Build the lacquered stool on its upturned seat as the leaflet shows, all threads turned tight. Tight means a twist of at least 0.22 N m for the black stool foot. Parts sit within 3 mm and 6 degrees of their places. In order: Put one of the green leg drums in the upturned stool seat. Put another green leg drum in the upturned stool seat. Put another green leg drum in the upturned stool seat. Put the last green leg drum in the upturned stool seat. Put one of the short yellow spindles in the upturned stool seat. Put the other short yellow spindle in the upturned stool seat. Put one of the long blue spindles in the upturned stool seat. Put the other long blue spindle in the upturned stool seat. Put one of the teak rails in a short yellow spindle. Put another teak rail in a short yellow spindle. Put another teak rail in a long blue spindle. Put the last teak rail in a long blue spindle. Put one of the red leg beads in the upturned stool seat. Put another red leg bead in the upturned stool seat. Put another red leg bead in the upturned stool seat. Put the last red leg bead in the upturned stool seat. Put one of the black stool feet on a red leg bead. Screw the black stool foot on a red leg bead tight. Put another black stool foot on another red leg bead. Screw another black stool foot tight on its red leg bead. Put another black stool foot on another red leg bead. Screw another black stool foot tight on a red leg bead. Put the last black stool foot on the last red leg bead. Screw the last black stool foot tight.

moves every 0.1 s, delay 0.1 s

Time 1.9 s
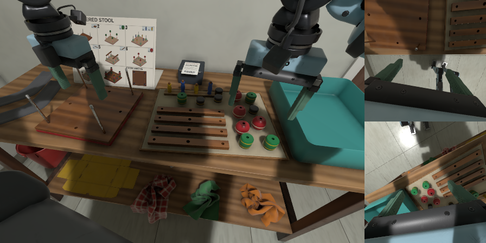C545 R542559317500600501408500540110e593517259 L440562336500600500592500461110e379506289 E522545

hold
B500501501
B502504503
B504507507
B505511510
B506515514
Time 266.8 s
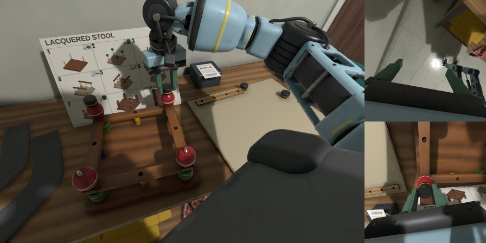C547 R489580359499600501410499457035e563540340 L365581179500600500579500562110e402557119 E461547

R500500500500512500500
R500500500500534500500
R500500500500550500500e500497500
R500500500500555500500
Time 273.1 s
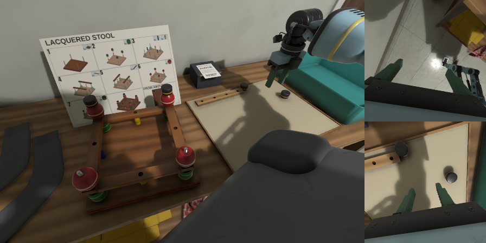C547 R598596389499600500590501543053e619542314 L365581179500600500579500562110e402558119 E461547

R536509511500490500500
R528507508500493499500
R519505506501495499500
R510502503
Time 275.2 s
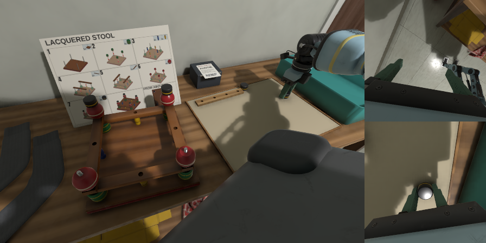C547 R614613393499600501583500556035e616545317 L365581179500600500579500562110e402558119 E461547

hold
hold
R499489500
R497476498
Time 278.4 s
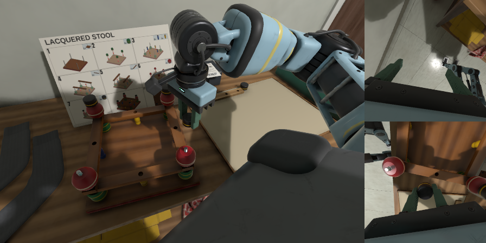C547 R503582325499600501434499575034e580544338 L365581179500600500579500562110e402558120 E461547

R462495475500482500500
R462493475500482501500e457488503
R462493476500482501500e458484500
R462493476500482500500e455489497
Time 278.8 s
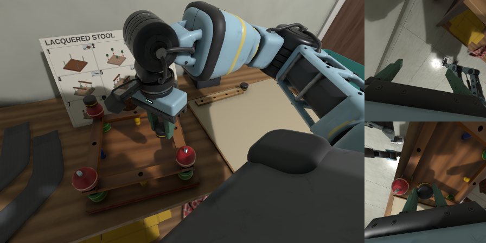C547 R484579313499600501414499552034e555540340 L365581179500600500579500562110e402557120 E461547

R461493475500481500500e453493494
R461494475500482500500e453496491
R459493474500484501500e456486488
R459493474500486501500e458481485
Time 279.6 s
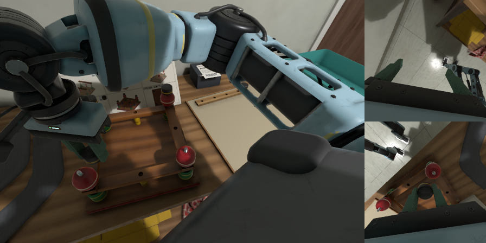C547 R454573294500600501401499514034e522531332 L365581179500600500579500562110e402557119 E461547

R492498495
hold
hold
hold
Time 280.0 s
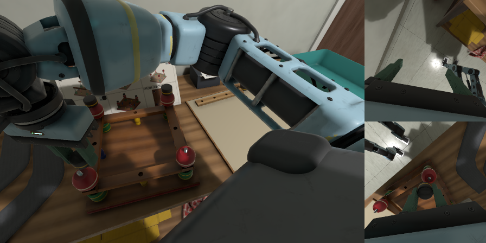C547 R450573292499600501401499511034e517531329 L365581179500600500579500562110e402558119 E461547

hold
R494502496
R489504492499500500500
R489507492
R493510495
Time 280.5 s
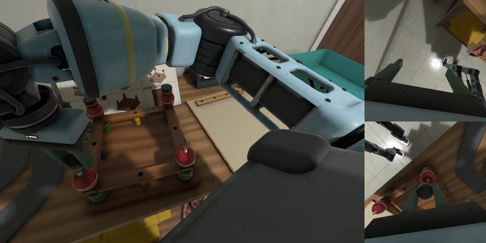C547 R448574290500600500401500511034e514532327 L365581179500600500579500562110e402558119 E461547

R497510498
R499509500
R500509500
R500508500
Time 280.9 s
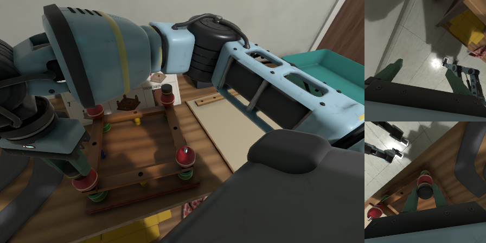C547 R446578289499600500401499511034e513534327 L365581179500600500579500562110e402558119 E461547

R500505500
R500502500
hold
hold
R500502500500507500500
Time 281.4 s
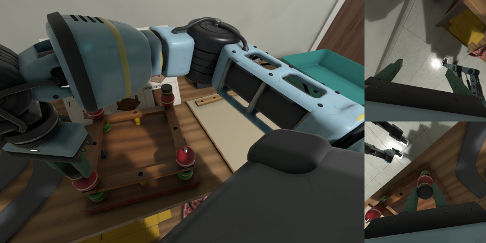C547 R446580289499600500401499511034e513535327 L365581179500600500579500562110e402558120 E461547

R500503500500517500500
R500503500500532500500
R500503500500544500500
R500503500500551500500
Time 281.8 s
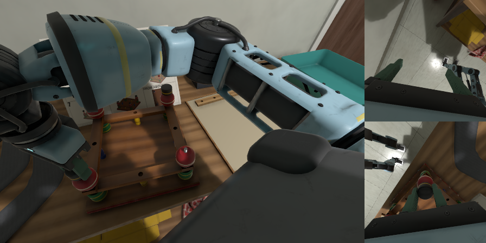C547 R446580289499600500415499552034e513534327 L365581179500600500579500562110e402558120 E461547

R500503500500554500500
R500503500500556500500
R500502500500556500500e501494500
R500502500500556500500
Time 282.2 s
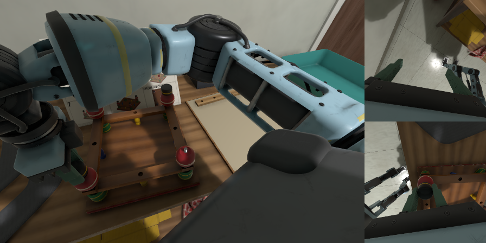C547 R446580289499600500479500598034e514533327 L365581179500600500579500562110e402558119 E461547

R500502500499557500500
R500502500499557500500
R500502500499556500500
R500502500499556500500
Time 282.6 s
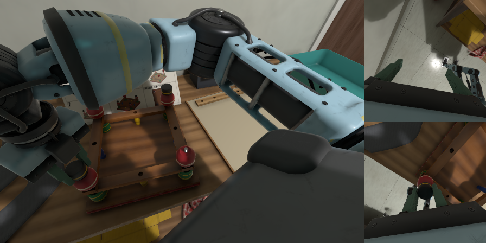C547 R446580289499600500550500587034e514531327 L365581179500600500579500562110e402558120 E461547

R500502500499557500500e500493499
R500502500499557500500
R500502500499556500500
R500502500499551500500
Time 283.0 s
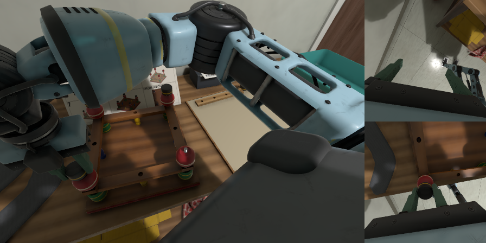C547 R446580289499600500599501512034e514528327 L365581179500600500579500562110e402558120 E461547

R500502500500542500500
R500502500500525500500
hold
R500502500500502500500
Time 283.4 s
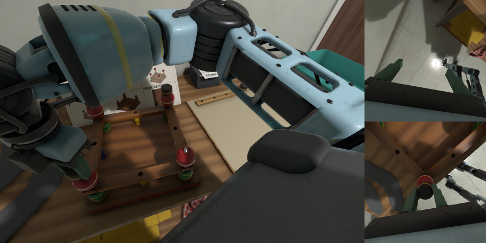C547 R446580289499600500596501473034e515527327 L365581179500600500579500562110e402558120 E461547

hold
hold
R500502500500500500510
hold
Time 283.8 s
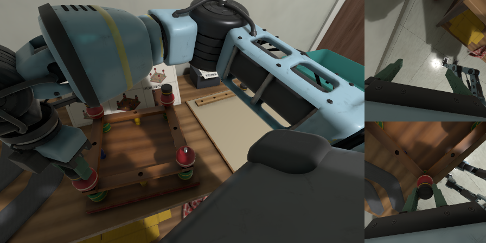C547 R446580289499600500596501472038e515527327 L365581179500600500579500562110e402558120 E461547

hold
hold
R500500500500496500500
R500500501500477500500
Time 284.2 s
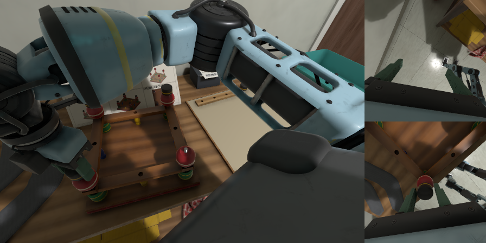C547 R446580289499600500597501474044e515527327 L365581179500600500579500562110e402558120 E461547

R500500501500457500500
R500500500500447500500
R500500500500445500500
R500500500500445500500e501502501
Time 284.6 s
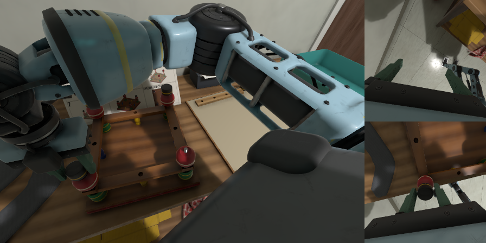C547 R446580289499600500590501544044e514530327 L365581179500600500579500562110e402558119 E461547

R500500500500444500500
R500500500501444501500
R500500499500444501500
R500500500500444500500
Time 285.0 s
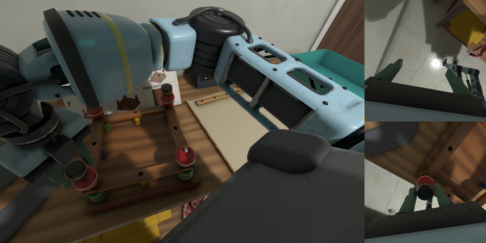C547 R446580289499600500537500593044e514531327 L365581179500600500579500562110e402557119 E461547

R500500500501444500500
R500500500500444500500
R500500500500445500500
R500500500500444500500
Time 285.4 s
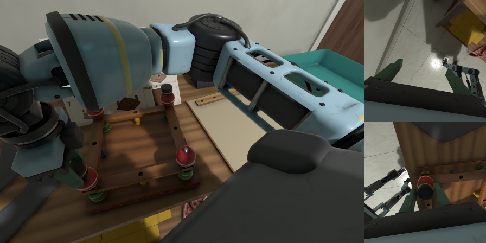C547 R446580289499600500447500585044e514534327 L365581179500600500579500562110e402557119 E461547

R500500500500444500500e500501500
R500500500500444501500
R500500500500445501500
R500500500500444500500
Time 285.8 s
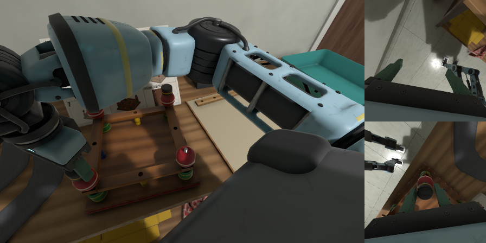C547 R446580289499600500402499518044e514535328 L365581179500600500579500562110e402558119 E461547

R500500500501444500500
R500500500501445500500
R500500500500444500500
R500500500500445500500
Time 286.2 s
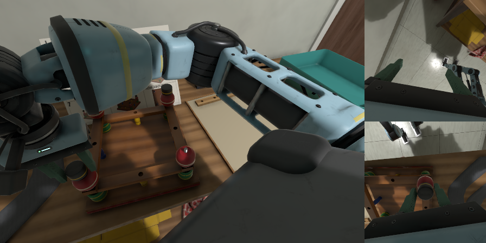C547 R446580289499600500415499448044e513537327 L365581179500600500579500562110e402558120 E461547

R500500500500450500500
R500500500500468500500
hold
hold
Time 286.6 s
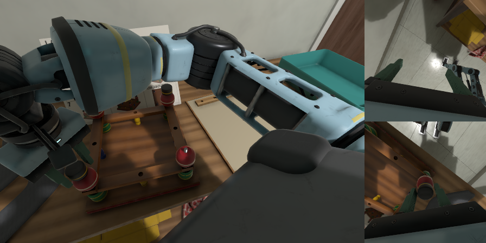C547 R446580289499600500459499409044e513538327 L365581179500600500579500562110e402558119 E461547

R500500500500500500460
R500500500500500500460
R500500500500500500462
hold
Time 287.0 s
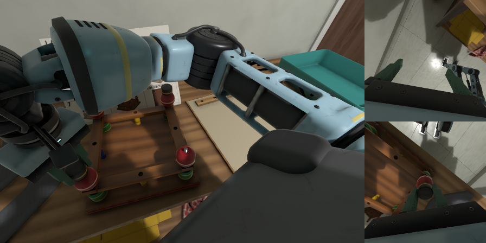C547 R446580289499600500459499409035e513538327 L365581179500600500579500562110e402558120 E461547

R500500500500504500500
R500500500500523500500e502495501
R500500500500544500500
R500500500500554500500
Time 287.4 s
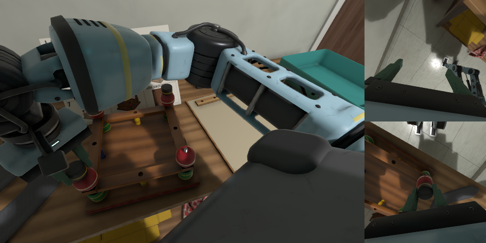C547 R446580289499600500439499421035e513537327 L365581179500600500579500562110e402557119 E461547

R500500500500555500500
R500500500500555500500
R500500500500556500500
R500500500499556500500
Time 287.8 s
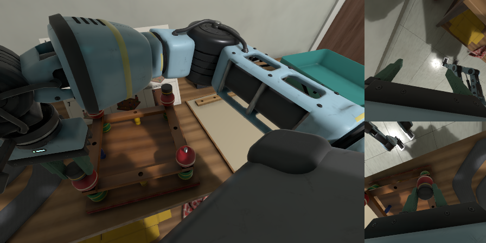C547 R446580289499600500400499491035e514536327 L365581179500600500579500562110e402557119 E461547

R500500500499556500500
R500500500499556500500e501494500
R500500500499556499500
R500500500499556499500
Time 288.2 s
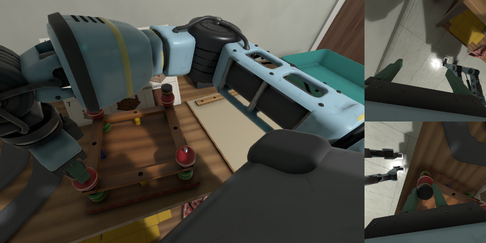C547 R446580289499600500427499568035e514534327 L365581179500600500579500562110e402558120 E461547

R500500500500556500500
R500500500500556500500
R500500500499556500500
R500500500499555500500
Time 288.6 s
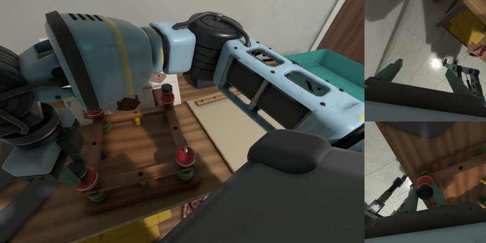C547 R446580289499600500512500599035e514532327 L365581179500600500579500562110e402557120 E461547

R500500500499556500500e500493499
R500500500499556500500
R500500500499556500500
R500500500499556500500
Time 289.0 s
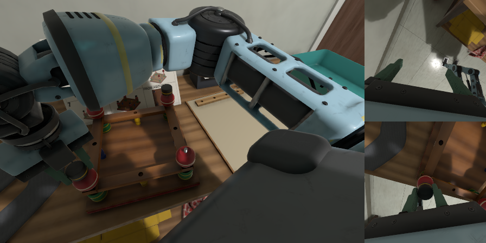C547 R446581289499600500581500558035e514530327 L365581179500600500579500562110e402558120 E461547

R500500500499556500500
R500500500499555500500
R500500500499551500500e502493500
R500500500500532500500
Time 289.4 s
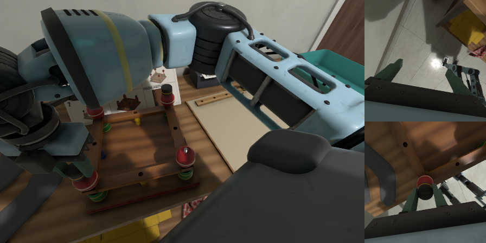C547 R446581289499600500598501482035e514528327 L365582179500600500579500562110e402558120 E461547

hold
hold
R500500500500500500500
R500500500500500500510
R500500500500500500509
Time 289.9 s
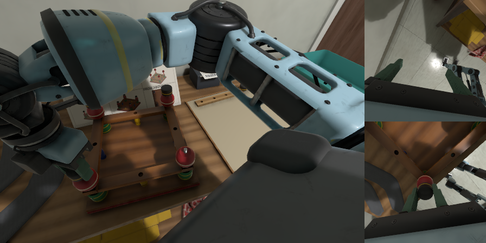C547 R446581290499600500596501472035e514528327 L365582179500600500579500562110e402558119 E461547

hold
hold
R500500500500496500500
R500500500500477500500
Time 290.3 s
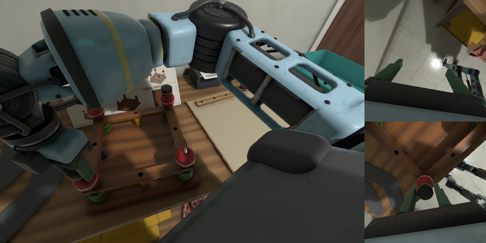C547 R446581290499600500596501472044e514528327 L365582179500600500579500562110e402558120 E461547

R500500500500457500500
R500500500500447500500
R500499500500445501500
R500500500500444501500
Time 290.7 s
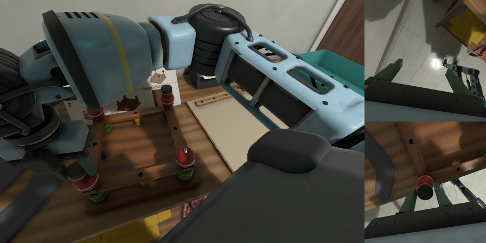C547 R446581289499600500594501535044e514531327 L365582179500600500579500562110e402558119 E461547

R500500501501444500500
R500500500501444500500
R500500500500445500500
R500500500500445500500
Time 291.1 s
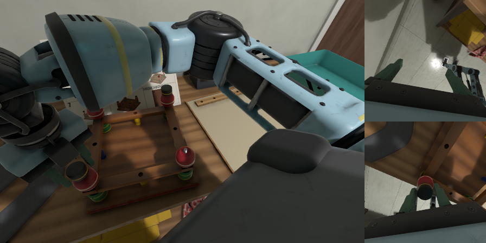C547 R446581290499600500537500593044e514533327 L365582179500600500579500562110e402558120 E461547

R500500500500444501500
R500500500500444501500
R500500500500444500500e501501501
R500500500500444500500
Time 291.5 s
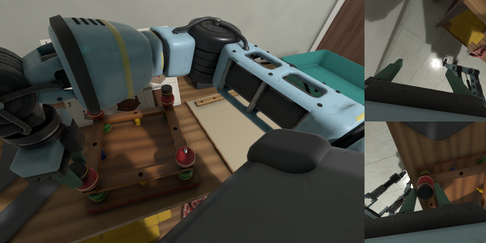C547 R446581290499600500466500594044e514535328 L365582179500600500579500562110e402558119 E461547

R500500500501445500500
R500499500501444500500
R500500500500444500500
R500501500500445500500
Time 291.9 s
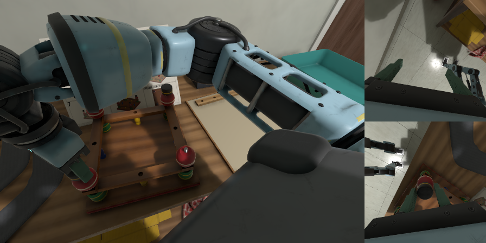C547 R446580289499600500407499537044e514535327 L365581179500600500579500562110e402557119 E461547

R500501500500444500500
R500500500500444500500
R500500500500445500500
R500500500500445500500e500500500
